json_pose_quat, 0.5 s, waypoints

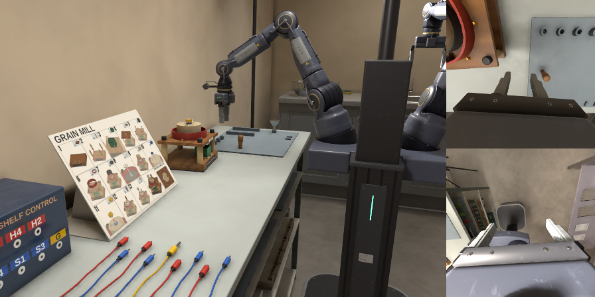R 403 -189 399, 0 0 -100, 0 -100 0, 110. L 69 631 163, -1 0 -100, 100 -6 -1, 42. Base. Camera -1453 73 474, 90 33 -27, 35 -94 0
{"right": {"position": [0.403, -0.189, 0.399], "rotation": [0.000, 1.000, -0.001, -0.001], "gripper": 0.110}, "left": {"position": [0.069, 0.631, 0.163], "rotation": [0.002, -0.728, -0.686, 0.001], "gripper": 0.042}, "base": [0.000, 0.000, 0.000]}

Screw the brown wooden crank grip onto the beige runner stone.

{"left": {"position": [0.134, 0.595, 0.130], "rotation": [0.002, -0.504, -0.864, -0.001]}}
